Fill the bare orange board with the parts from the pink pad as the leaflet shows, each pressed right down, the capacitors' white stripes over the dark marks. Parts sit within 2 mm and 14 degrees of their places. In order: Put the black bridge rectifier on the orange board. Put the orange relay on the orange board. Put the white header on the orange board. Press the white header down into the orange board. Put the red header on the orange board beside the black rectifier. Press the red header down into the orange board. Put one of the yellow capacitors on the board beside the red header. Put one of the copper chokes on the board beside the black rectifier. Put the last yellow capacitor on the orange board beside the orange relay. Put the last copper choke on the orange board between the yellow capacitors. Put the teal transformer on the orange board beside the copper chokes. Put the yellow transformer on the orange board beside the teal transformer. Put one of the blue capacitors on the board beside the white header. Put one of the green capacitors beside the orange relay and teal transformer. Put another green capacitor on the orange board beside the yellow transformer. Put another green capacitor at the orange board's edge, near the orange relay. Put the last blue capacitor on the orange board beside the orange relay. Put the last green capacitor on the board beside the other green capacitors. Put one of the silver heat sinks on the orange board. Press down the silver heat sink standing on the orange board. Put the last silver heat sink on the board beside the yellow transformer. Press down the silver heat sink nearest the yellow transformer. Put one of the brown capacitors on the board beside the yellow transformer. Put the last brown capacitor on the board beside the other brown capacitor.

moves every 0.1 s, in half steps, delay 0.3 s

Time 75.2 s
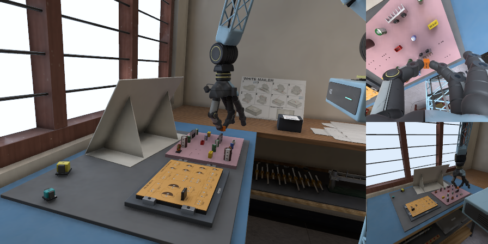C513 R541554491508600498574495567011t500481675i530595676m500515677r470596676e562380453

R489500450492410503500
R489500450493412501500e515494511
R489500450493412501500e513494510
R488498451492412503500e511496509
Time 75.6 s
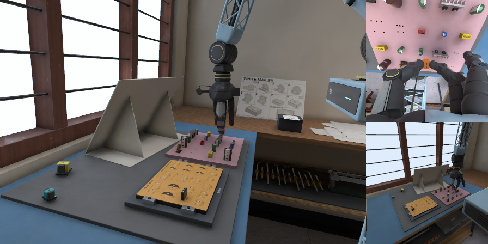C513 R539554482507600498527500596011t500481675i530595676m500515677r470596676e566377455

R489498450492410503500e509496510
R489500450492410503500e507498509
R489502450493410501500e504500511
R489502450493412501500e504502511
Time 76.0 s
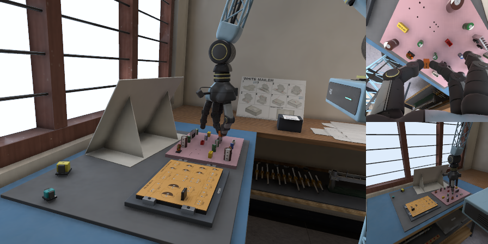C513 R537554471507600498457505590011t500481675i530595676m500515677r470596676e568376456

R489500450493412501500e504502511
R489500450492412503500e502502512
R489500450492410503500e501504513
R489500450492410503500e498506514
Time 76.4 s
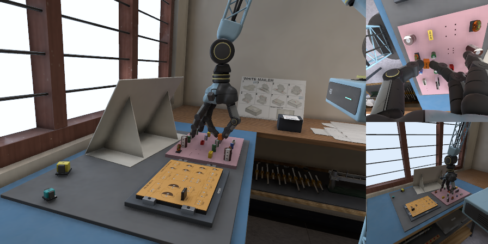C513 R534554460508600498412508546011t500481675i530595676m500515677r470596676e569376457

R488500451493412501500e498508514
R488500451493412501500e496508514
R489500450492410503500e495510515
R489500450492410503500e494512519
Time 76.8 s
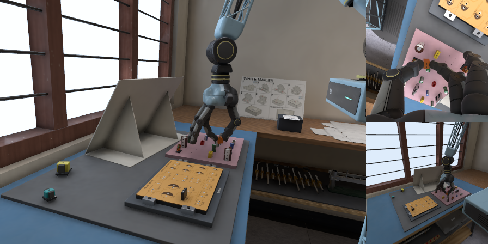C513 R532554451507600497401507491011t500481675i530595676m500515677r470596676e569377459

R489500450494412504500e493514521
R489500450494412504500
R489500450493410501500
R488500451493410501500
